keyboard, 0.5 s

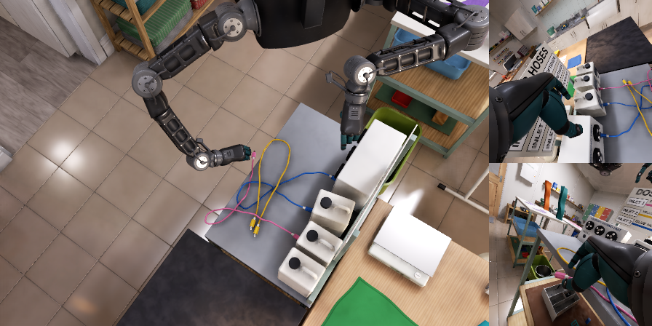R -82 1607 718, 38 89 24, 90 -42 14, 15, tips 15 26 125, 15 68 126, 7 44 74, -10 40 66. L 245 1231 604, 0 100 -2, 9 2 100, 41, tips 15 -8 124, 15 -85 125, 7 -43 74, -10 -40 66. Base. Camera 1638, -5 92 39, 100 5 0

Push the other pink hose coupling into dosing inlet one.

R> d33 f33 w10 i1 e3 j2 L> x1
